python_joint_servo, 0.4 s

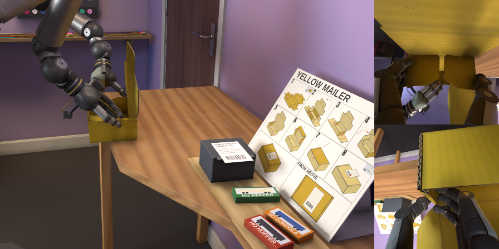R joints 120 -5 -137 140 -74 -41 150, 464 -123 887, 71 -7 -70, 10 100 0, 10, tips 0 -17 146, 23 4 143, 0 10 146, -23 -2 139. L joints 89 57 -111 110 -32 26 -38, 466 94 864, -8 -77 -64, 99 -11 0, 126, tips 0 88 137, 23 -55 146, 0 -70 145, -23 -72 146. Torso joints 675. Base. Camera 258 -1339 1386, 31 87 -38, 95 -32 5
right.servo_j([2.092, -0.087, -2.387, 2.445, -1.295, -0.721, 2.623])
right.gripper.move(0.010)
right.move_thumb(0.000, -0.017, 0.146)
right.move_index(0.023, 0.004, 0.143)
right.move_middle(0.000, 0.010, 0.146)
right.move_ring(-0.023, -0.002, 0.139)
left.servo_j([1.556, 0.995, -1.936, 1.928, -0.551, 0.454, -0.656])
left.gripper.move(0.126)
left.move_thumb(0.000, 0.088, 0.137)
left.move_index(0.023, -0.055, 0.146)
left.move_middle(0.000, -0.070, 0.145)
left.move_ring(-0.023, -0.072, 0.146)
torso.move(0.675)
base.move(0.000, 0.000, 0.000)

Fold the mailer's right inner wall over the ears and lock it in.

right.servo_j([2.069, -0.093, -2.403, 2.432, -1.291, -0.741, 2.621])
right.gripper.move(0.011)
right.move_thumb(0.000, -0.019, 0.142)
right.move_index(0.023, -0.004, 0.139)
right.move_ring(-0.023, -0.003, 0.140)
left.servo_j([1.557, 0.988, -1.936, 1.923, -0.554, 0.460, -0.658])
left.move_thumb(0.000, 0.081, 0.142)
left.move_index(0.023, -0.055, 0.147)
left.move_middle(0.000, -0.060, 0.147)
left.move_ring(-0.023, -0.069, 0.147)
